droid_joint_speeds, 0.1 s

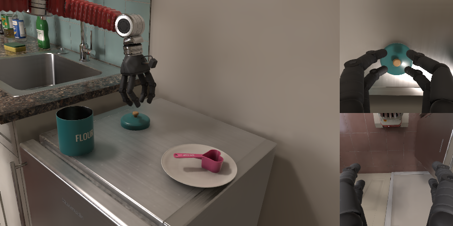R joints 114 5 -89 80 111 -96 -14, 466 64 333, 0 0 -100, 0 100 0, 126, tips 18 -74 147, 18 74 147, -18 74 147, -18 -74 147. L joints 109 99 -115 81 -88 70 -108, 355 722 90, 21 0 -98, 0 -100 0, 34, tips 19 25 147, 18 -25 147, -18 -25 147, -18 25 146. Torso joints 474. Camera 993 91 457, -57 71 -41, 76 65 7

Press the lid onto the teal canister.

[0.00, 0.00, 0.00, 0.00, 0.00, 0.00, 0.00, 0.00, 0.000, 0.000, 0.000, 0.000, 0.000, 0.000, 0.000, 0.000, 0.000, 0.000, 0.000, 0.000, -0.06, -0.03, -0.08, -0.03, 0.04, -0.13, -0.01, 0.73, 0.000, 0.000, 0.000, 0.000, 0.000, 0.000, 0.000, 0.000, 0.000, 0.000, 0.000, 0.000, 0.000]
